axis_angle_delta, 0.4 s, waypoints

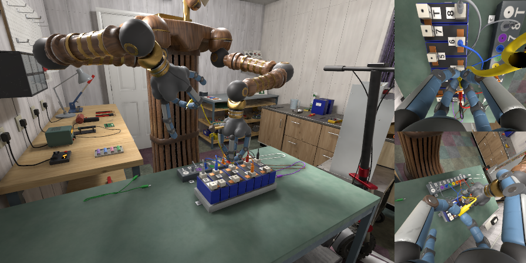R 504 -359 388, -17 69 -71, 98 22 -2, 6, tips 0 -13 162, 116 0 177, 0 13 161, -115 0 177. L 562 -163 152, 1 0 -100, -86 -51 -1, 6, tips 0 12 180, 14 1 179, 0 -14 180, -12 -1 180. Base. Camera 1030 -773 529, -71 62 -33, 65 76 1

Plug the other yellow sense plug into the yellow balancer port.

right position: 0.1 -0.1 0.0; rotation: -0.95 -0.12 -0.30 0.4; gripper: 0.0; thumb: 0.0 0.8 -0.7; index: 0.0 0.0 0.0; middle: 0.0 -1.3 -1.0; ring: 0.0 0.0 0.0
left rotation: -0.04 0.99 0.10 0.7; gripper: 0.0; thumb: 0.0 -2.0 -1.3; index: -2.9 -0.1 -2.0; middle: 0.0 3.1 -2.0; ring: 3.1 0.1 -2.2
base: 0.0 0.0 0.0
